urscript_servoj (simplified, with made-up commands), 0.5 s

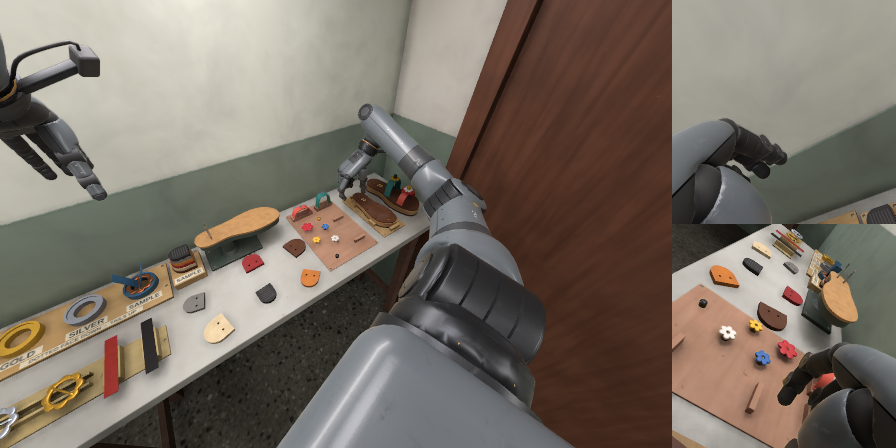R joints 15 70 10 67 100 -102 -81, 460 -581 77, -2 1 -100, 36 93 1, 45, tips 17 2 126, 27 84 119, 6 44 75, -13 40 67. L joints 109 39 -71 72 -101 85 -123, 603 -52 340, 0 0 -100, -100 0 0, 96, tips 17 13 122, 29 -106 123, 6 -107 125, -18 -107 121. Torso joints 522. Camera 102 -64 538, 46 -55 -69, -77 -64 0
right: servoj([0.2642, 1.2153, 0.1702, 1.1608, 1.7467, -1.7788, -1.4179])
right: rq_move(136)
right: set_thumb([0.017, 0.002, 0.126])
right: set_index([0.027, 0.084, 0.119])
right: set_middle([0.006, 0.044, 0.075])
right: set_ring([-0.013, 0.040, 0.067])
left: servoj([1.8980, 0.6887, -1.2413, 1.2630, -1.7659, 1.4821, -2.1509])
left: rq_move(0)
left: set_thumb([0.017, 0.013, 0.122])
left: set_index([0.029, -0.106, 0.123])
left: set_middle([0.006, -0.107, 0.125])
left: set_ring([-0.018, -0.107, 0.121])
set_torso([0.522])

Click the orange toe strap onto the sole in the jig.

right: servoj([0.3958, 1.1116, 0.0595, 1.3443, 1.6678, -1.6363, -1.1071])
right: rq_move(195)
right: set_thumb([0.017, 0.015, 0.107])
right: set_index([0.026, 0.065, 0.109])
right: set_middle([0.006, 0.043, 0.075])
right: set_ring([-0.013, 0.041, 0.066])
